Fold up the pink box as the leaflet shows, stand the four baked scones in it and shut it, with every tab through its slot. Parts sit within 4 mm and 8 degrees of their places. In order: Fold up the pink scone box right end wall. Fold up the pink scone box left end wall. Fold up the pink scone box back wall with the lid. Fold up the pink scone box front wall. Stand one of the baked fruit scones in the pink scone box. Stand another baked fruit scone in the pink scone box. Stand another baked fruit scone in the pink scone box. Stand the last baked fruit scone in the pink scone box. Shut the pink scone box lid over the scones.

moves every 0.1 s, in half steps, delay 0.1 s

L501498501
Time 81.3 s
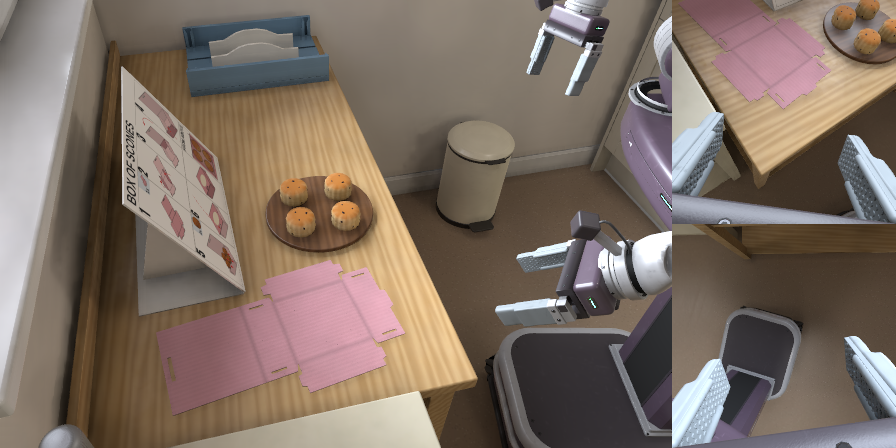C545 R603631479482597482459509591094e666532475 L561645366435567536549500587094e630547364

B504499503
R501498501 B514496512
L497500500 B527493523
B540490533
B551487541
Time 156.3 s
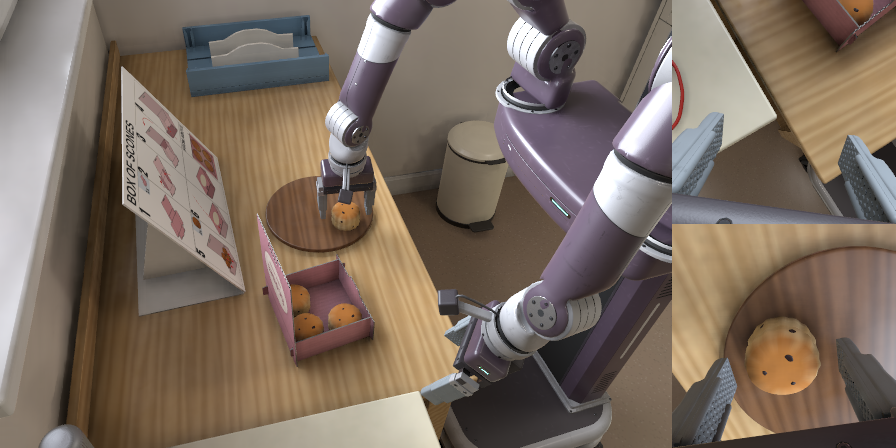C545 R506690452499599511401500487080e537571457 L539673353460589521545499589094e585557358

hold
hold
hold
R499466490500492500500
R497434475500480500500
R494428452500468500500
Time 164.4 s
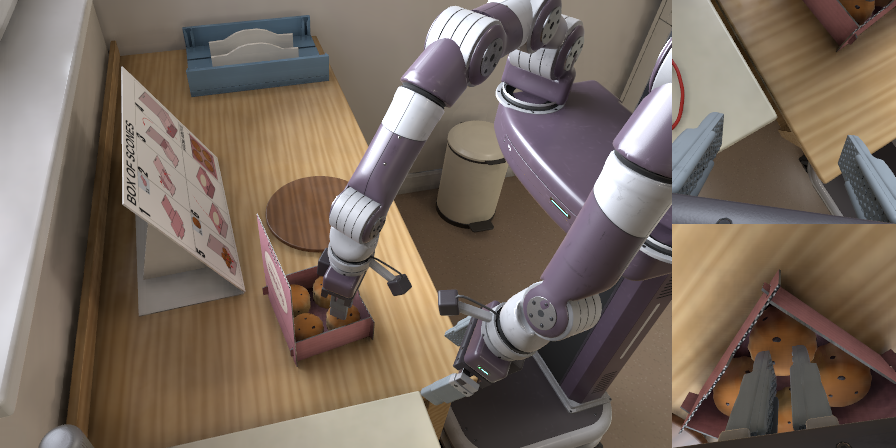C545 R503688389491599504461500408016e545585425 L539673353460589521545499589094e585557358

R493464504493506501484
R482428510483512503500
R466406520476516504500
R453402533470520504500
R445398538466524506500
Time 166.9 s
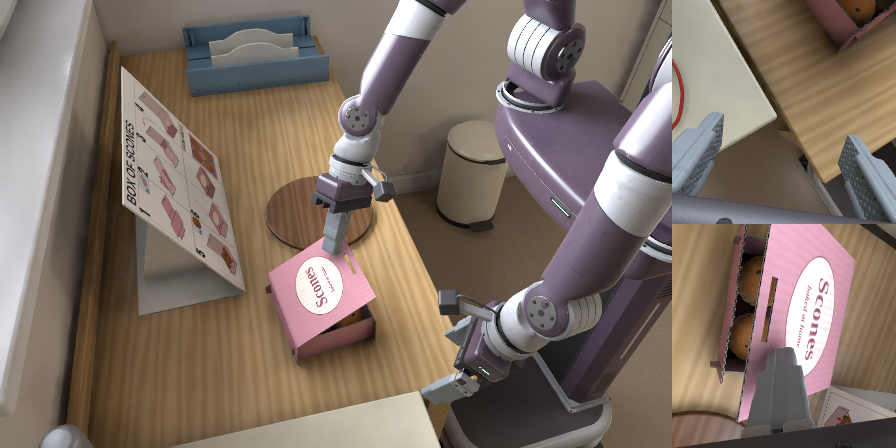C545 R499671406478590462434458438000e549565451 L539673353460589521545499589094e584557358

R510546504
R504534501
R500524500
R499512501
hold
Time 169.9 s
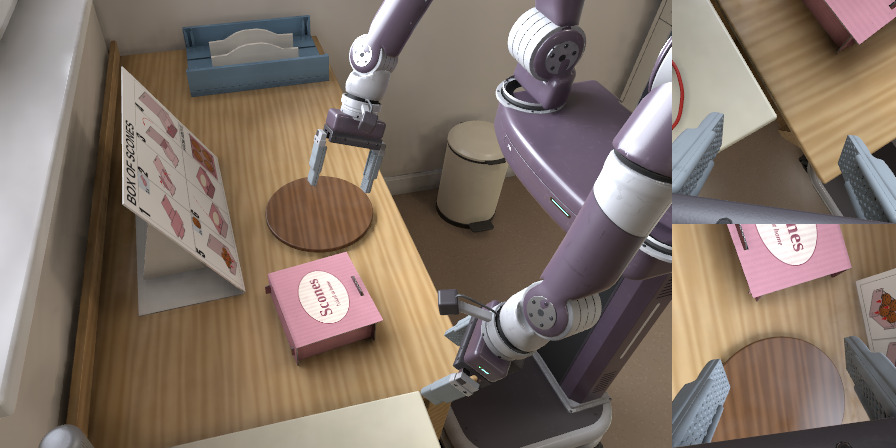C545 R502660437475590464407467481094e557553469 L539673353460589521545499589094e584557358

done
